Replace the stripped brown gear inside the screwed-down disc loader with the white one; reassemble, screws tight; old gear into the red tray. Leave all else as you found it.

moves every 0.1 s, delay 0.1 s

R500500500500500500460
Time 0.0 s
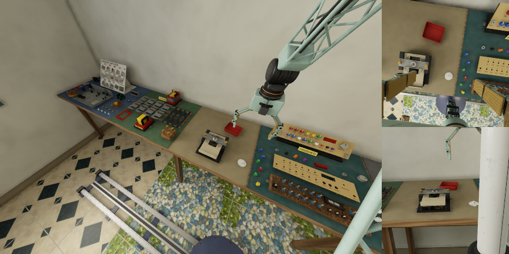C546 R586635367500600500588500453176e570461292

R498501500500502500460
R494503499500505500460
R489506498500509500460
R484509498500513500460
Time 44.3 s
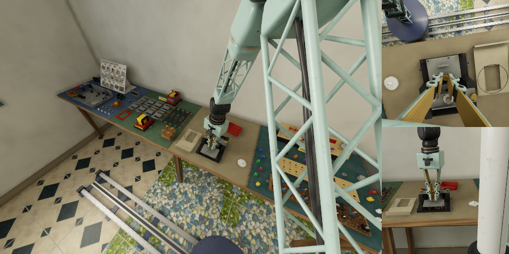C546 R537681377500600500424500565016e542488329

R500500500500460500500
R500500500500469500500
R500500500500485500500
hold
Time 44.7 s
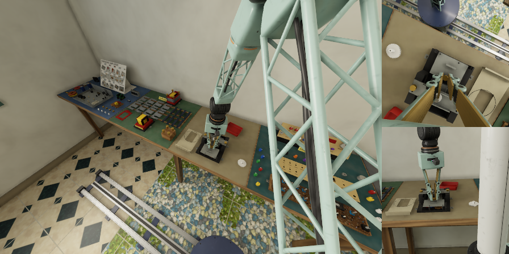C546 R537681377500600500401500514016e542489329

hold
R500500500500500500510
R500500500500500500508
hold
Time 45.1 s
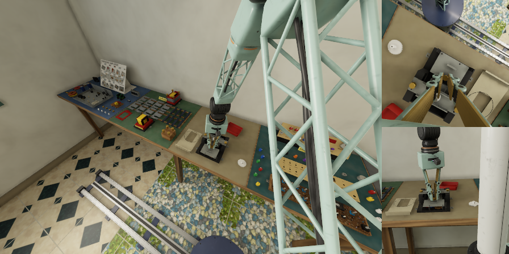C546 R537681377500600500401500511016e542489329

hold
R500500500500503500500
R500500500500517500500
R500500500500532500500
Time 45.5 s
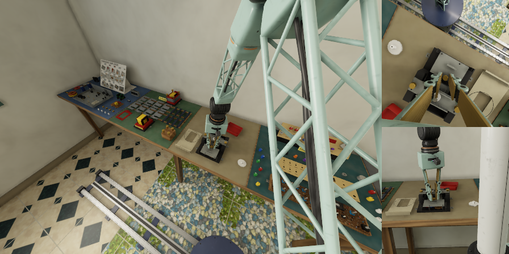C546 R537681377500600500401500513025e542489329

R500500500500539500500
R500500500500541500500
R500500500500541500500
R500500500501540500500
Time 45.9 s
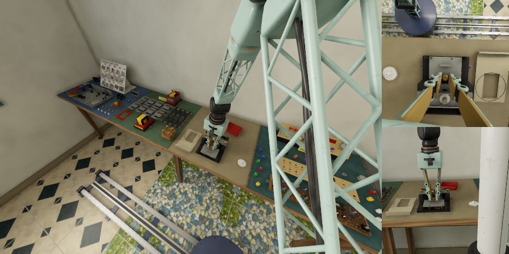C546 R537681377500600500422500563024e542489329

R500500500501540500500
R500500500500540500500
R500500500500540500500
R500500500500540500500
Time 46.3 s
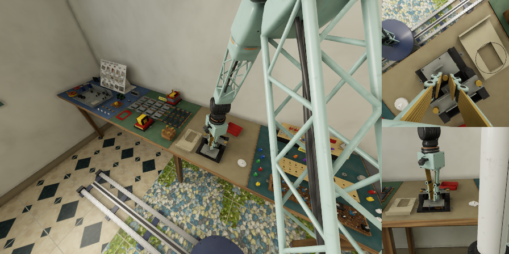C546 R537681377500600500473500596024e542488329

R500500500500540500500
R500500501500540500500
R499500500500540500500
R500500500500540500500
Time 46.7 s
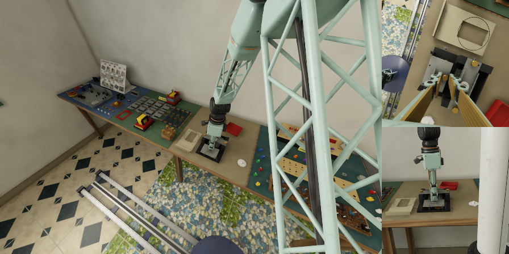C546 R537681377500600500534500594024e542488329

R500500500500540500500
R500500500500540500500
R500500500500540500500
R500500500500540500500
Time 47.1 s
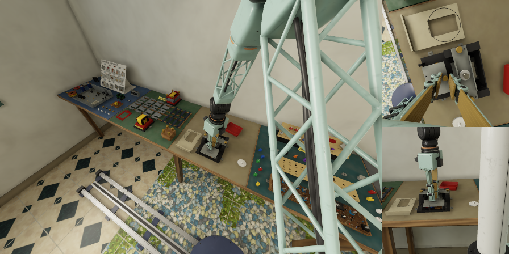C546 R537681377500600500582500557024e542488329

R500500500500540500500
R500500500500540500500
R500500500500540500500
R500500500500540500500
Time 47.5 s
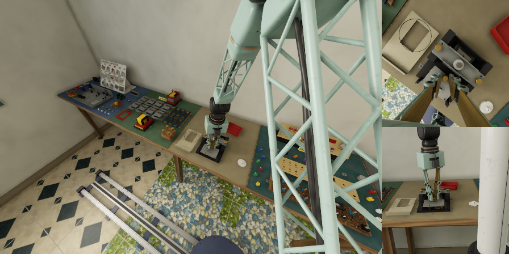C546 R537681377500600500600500498024e542489329

R500500500501540500500
R500500500501540500500
R500500499500540500500
R500500500500540500500
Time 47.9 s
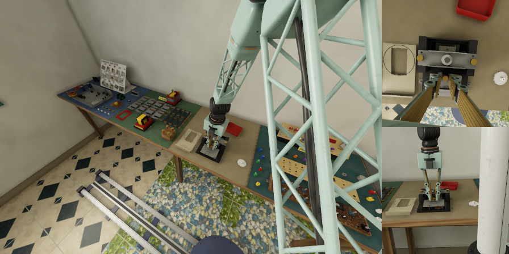C546 R537681377500600500580500441024e542488329

R500500500500540500500
R500500500500540500500
R500500500500540500500
R500500500500540500500
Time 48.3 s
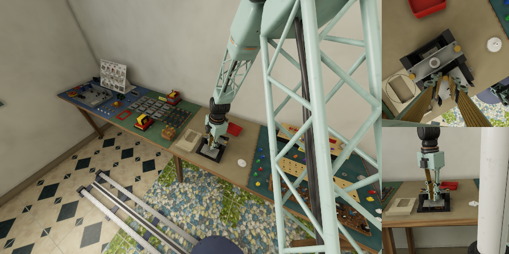C546 R537681377501600500531500405024e542488329

R500500500501540500500
R500501500501540500500
R500500500500541501500
R500500500500540501500
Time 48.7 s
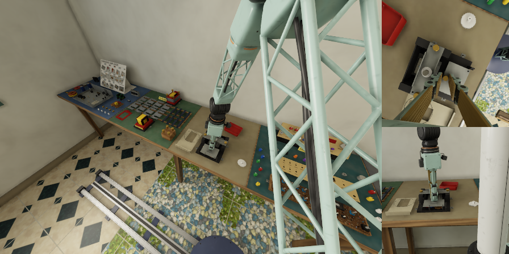C546 R537681377501600500470501405024e542488329

R500500500500540500500
R499500500500540500500
R500500500500540500500
R500500500500535500500
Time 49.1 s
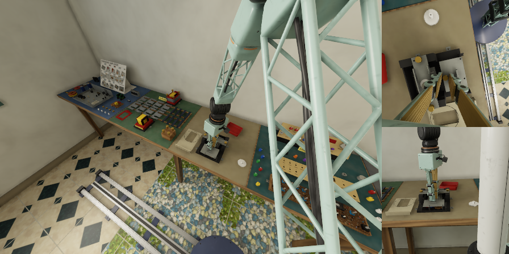C546 R537681377500600500420500440024e542488329

R500500500500520500500
hold
hold
R500500500500499500485
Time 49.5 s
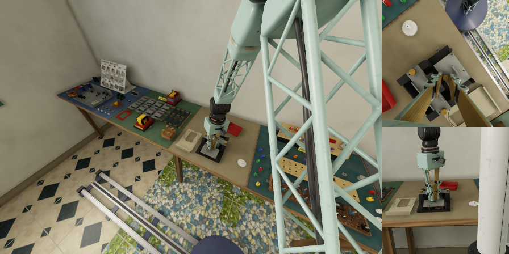C546 R537681377500600500405500470024e542489329

hold
hold
hold
hold
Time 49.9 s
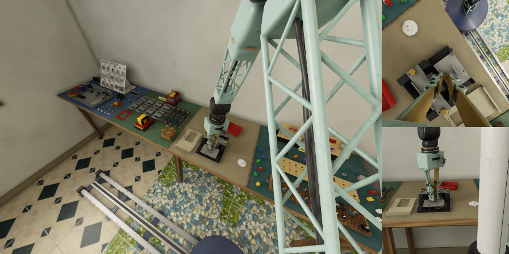C546 R537681377500600500405500469017e542489329

hold
R500500500500495500500
R500500500500480500500
R500499500500466500500
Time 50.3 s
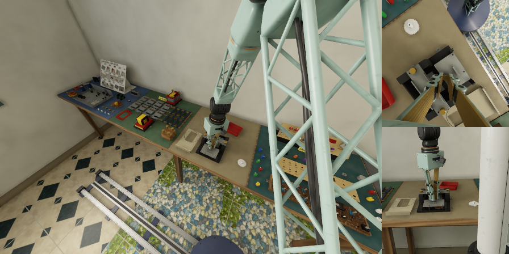C546 R537681377500600500407500462016e542489329

R500499500500460500500
R500499500500459500500
R500499500500459500500
R500499500500459500500
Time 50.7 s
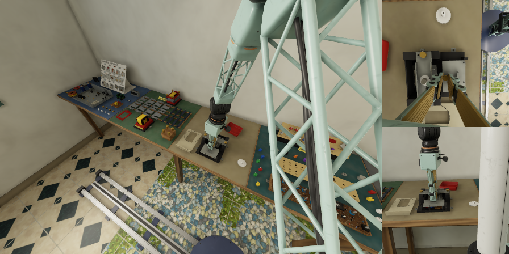C546 R537681377500600500446500416016e542488329

R500499500500460500500
R500499501500460500500
R500499501500460500500
R500499501500459500500
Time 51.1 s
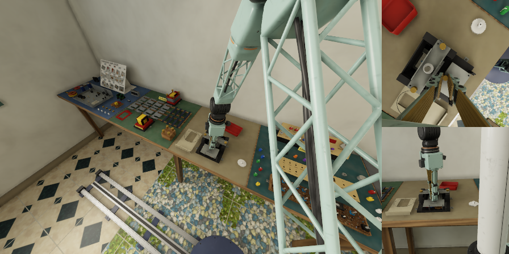C546 R537681377500600500505500400016e542488329

R500498501500459500500
R500498501500460500500
R500498501500460500500
R500498501500459500500
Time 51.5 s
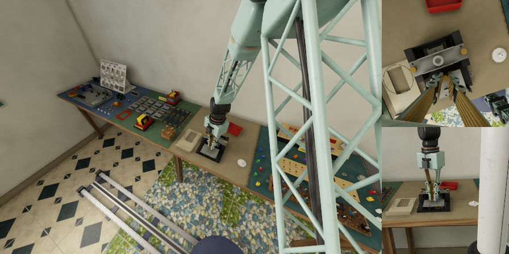C546 R537681377500600500562500422016e542488329

R500498501500459499500
R500498501500460499500
R500498501500460500500
R500498501500459500500
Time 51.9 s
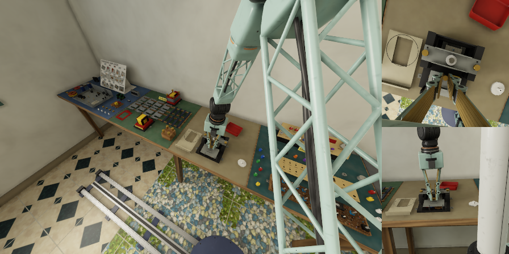C546 R537681377500600500596500473016e542488329

R500498501500459500500
R500498501500460500500
R500499501500460500500
R500500500500460500500
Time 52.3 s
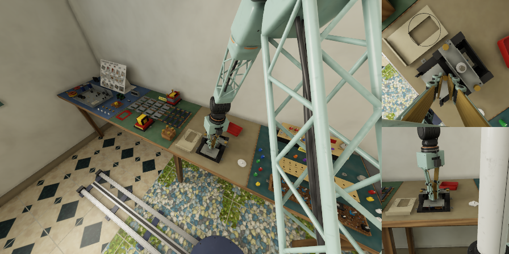C546 R537680377500600500594500535016e542488328

R500500499500460500500
R500500499500459500500
R500499500500464500500
R500500500500480500500
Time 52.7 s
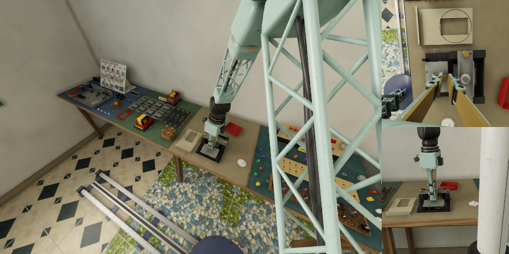C546 R537680377500600500556500583016e542488328

R500500500
hold
hold
R501492499
R505485497
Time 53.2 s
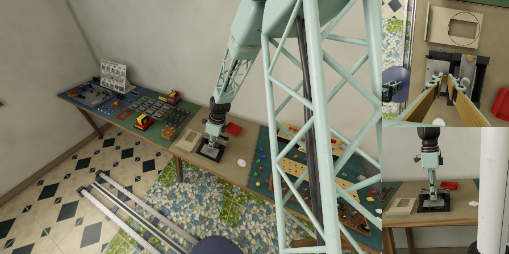C546 R537680377500600500547500588016e542488328

R514486492
R523493487
R535497480
R543498475
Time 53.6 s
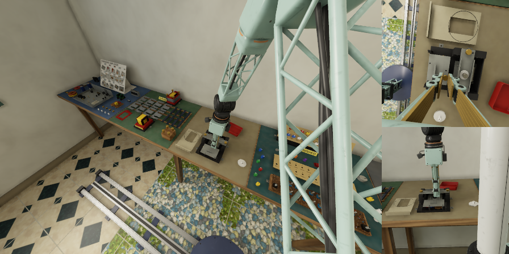C546 R543675374500600500547500588016e546483324

R547500473
R547501473
R546500473
R545500474
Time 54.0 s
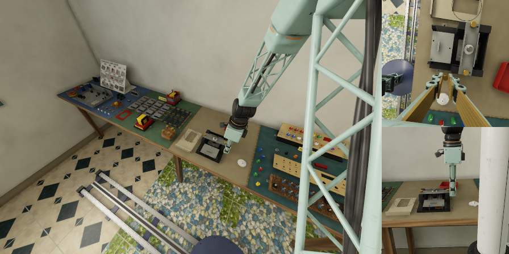C546 R563675362499600501547500588016e561480320

R539501476
R531504482
R518509489
R508513495
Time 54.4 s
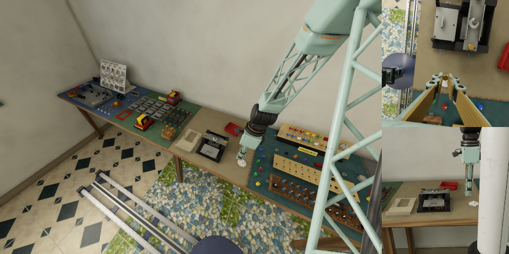C546 R580675352499600501547500588016e574478316

R503509499
R501503500
hold
hold
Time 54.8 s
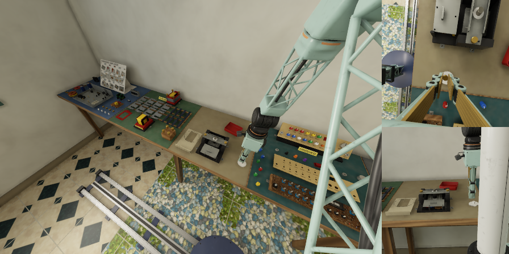C546 R582679351500600500547500588016e575481319

R505502500
R510505500
R511509500
R508510500
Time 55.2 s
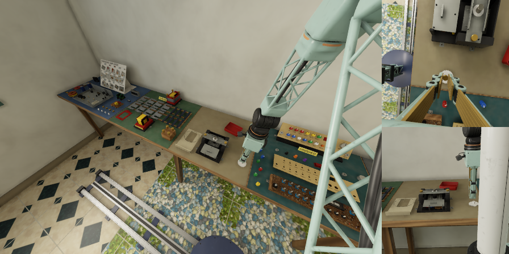C546 R584680351500600500547500588016e577482320

R505509501
R502508501
R500506500
R500505500
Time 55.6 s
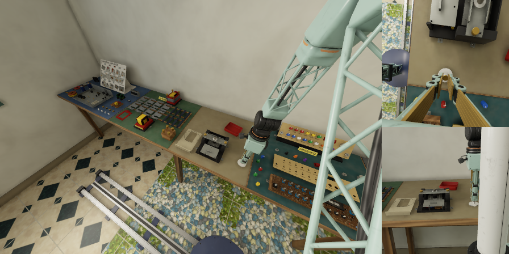C546 R587684351500600500547500588016e580485323

hold
hold
hold
R500500500500500500510
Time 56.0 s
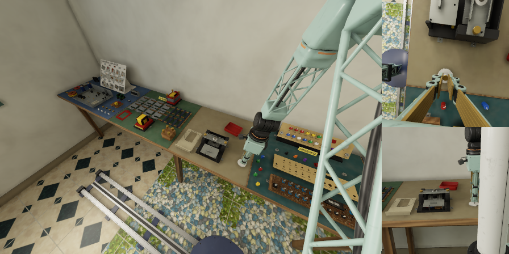C546 R587685351500600500547500588016e580486324

hold
hold
hold
hold
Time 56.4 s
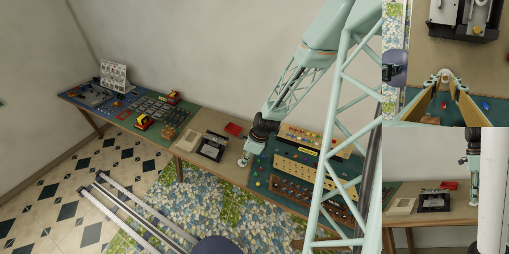C546 R587685351500600500547500588027e580486324

hold
R500495500
R499489500
R495482501
R490478503
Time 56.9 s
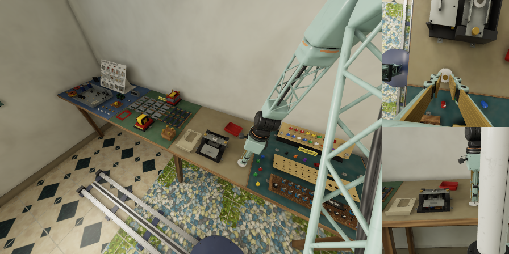C546 R586683351500600500547500588027e579484322

R479482506
R467490510
R458498514
R453500515
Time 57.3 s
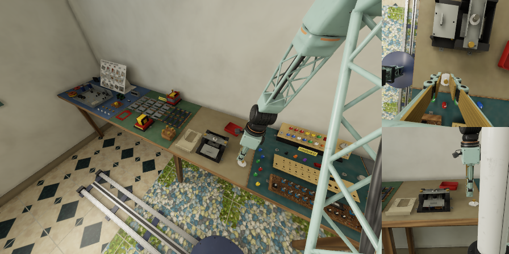C546 R577676354501600500548500588027e571479317

R450501515
R449500515
R450500516
R451500515501500502500
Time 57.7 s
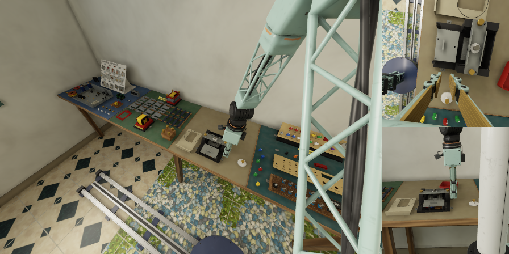C546 R556676360502600500548500588027e554480320

R455500514
R461501511
R472507509
R483513505
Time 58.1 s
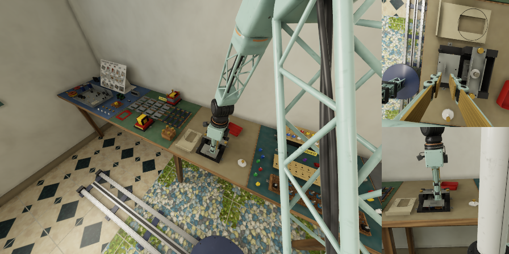C546 R537676366502600500547499588027e541482322

R492514503
R498511501
R501507500
R501504500
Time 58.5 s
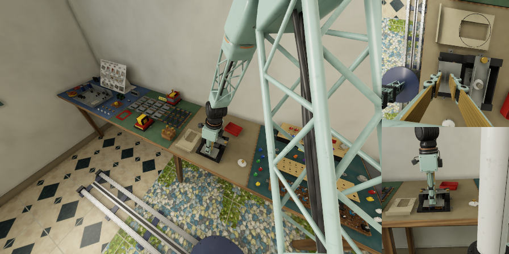C546 R532681368501600500547500588027e537486326

R500501500
hold
hold
R500500500500500500473
hold
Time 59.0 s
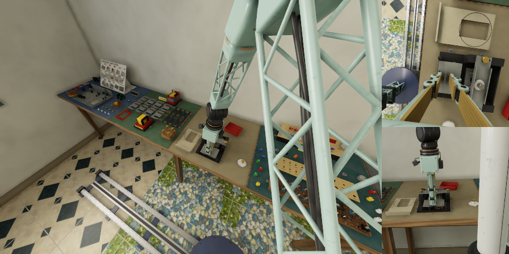C546 R532682368500600500548500588027e538487326

hold
hold
hold
hold
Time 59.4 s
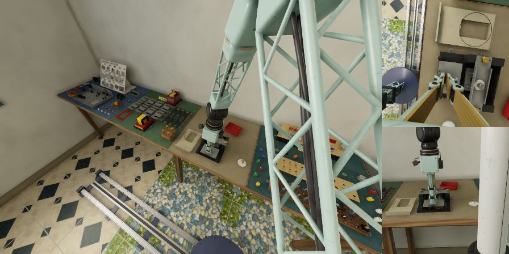C546 R532682368500600500548500588005e538487326

hold
hold
R500490500
R499480500
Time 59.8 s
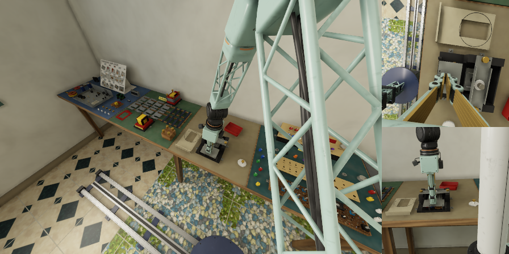C546 R532682367500600500547500588005e538487326

R496479502
R490487506
R481494511499500500500
R472498515
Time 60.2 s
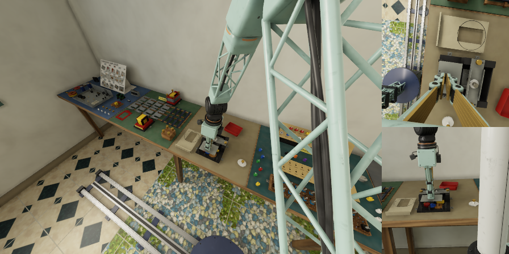C546 R529674369500600500548500588005e537482321

R464500520
R460500523500500501500
R458500523
R458501523500500502500
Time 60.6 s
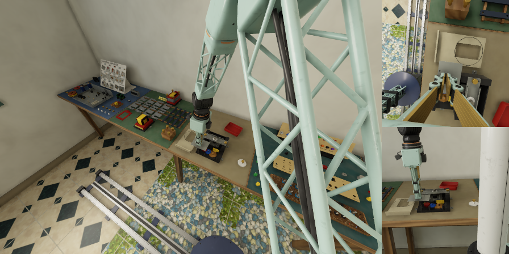C546 R513674378501600499548501588005e528485323

R460504522
R464508520
R472517515
R481523511501500502500
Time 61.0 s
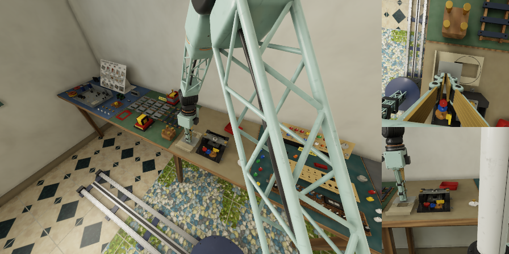C546 R496676387501600498548502588005e517492327

R490526506
R496523502
R500515500
R501508500501500501518
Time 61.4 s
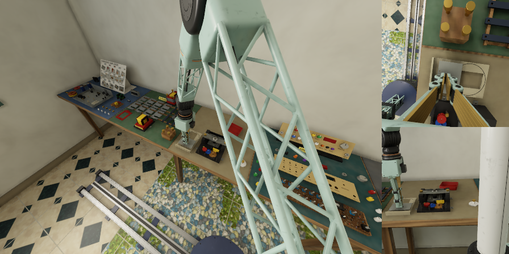C546 R492687390500600498547502588005e512501333

hold
hold
hold
hold
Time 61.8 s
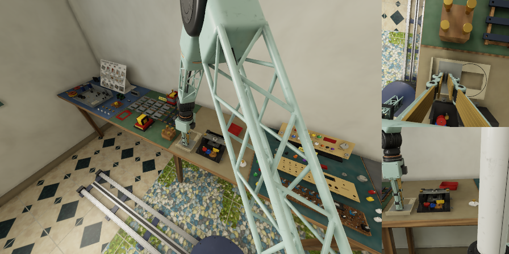C546 R492688390499600498547502588023e513502334

hold
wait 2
R500494500
R500486499
R503476498
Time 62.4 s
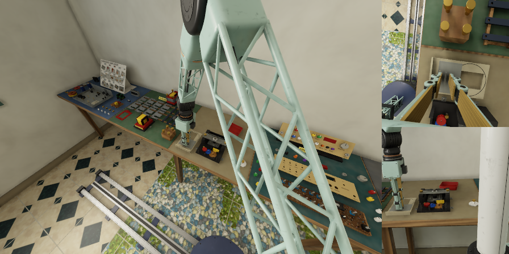C546 R492686389499600499547502588024e513501333

R508471496
R515474493500504500500
R521483490500509499513
R531492485500513499500
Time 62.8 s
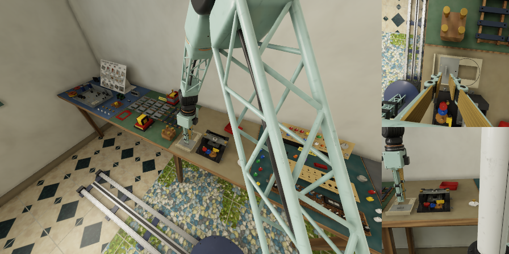C546 R497675387499600500551501586024e517492327

R539496482500516499500
R545499479500517499500
R544501479499517499500
R536500482499514499500
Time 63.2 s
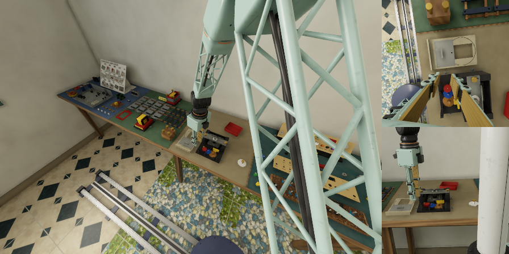C546 R514674379499600501570500571037e527486323

R526502488499511499500
R515506493
R508509496
R503507499
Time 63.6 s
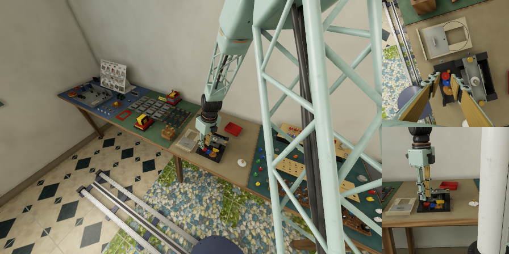C546 R525675374499600500579501561037e534484323

R501502500500500499500
hold
hold
R500506500
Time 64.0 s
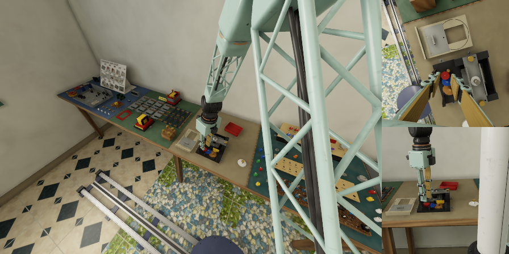C546 R525676374500600500579500561037e534485324

R500512499
R500517500
R500517500
R500512500
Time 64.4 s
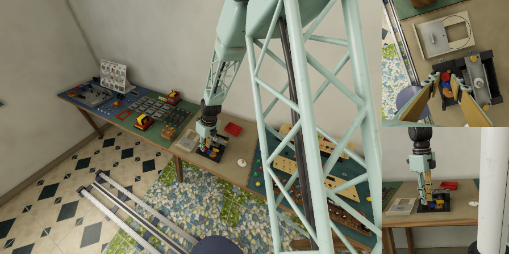C546 R525682374500600500579500561037e534488327

R500506500
R500501500
hold
hold
R500500500500500500486
